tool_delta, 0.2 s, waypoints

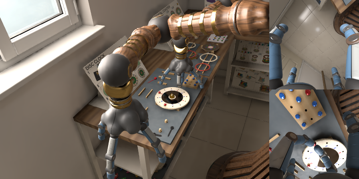R 178 807 1111, 1 100 0, -32 0 -95, 7, tips 0 -13 163, 116 0 177, 0 13 163, -118 0 176. L -80 577 489, 0 100 0, 48 0 88, 195, tips 0 110 179, 110 0 179, 0 -110 179, -110 0 179. Camera 867, -7 59 80, 99 11 0

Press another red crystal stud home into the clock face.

R489521500500499509493t500506496i499500500m500491494r501500500 L500500500500500500500
